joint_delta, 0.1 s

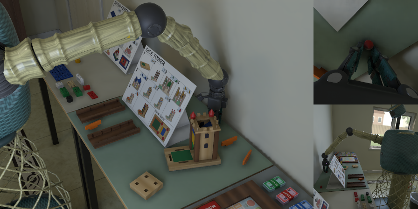R joints 106 13 10 68 -21 -40 62, 905 -301 25, 0 0 -100, 82 57 0, 23. Torso joints 699. Base. Camera -11 -1412 1140, 40 71 -58, 87 -50 -2

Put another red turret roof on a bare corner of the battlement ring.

R500500500500500500500477 B500500500
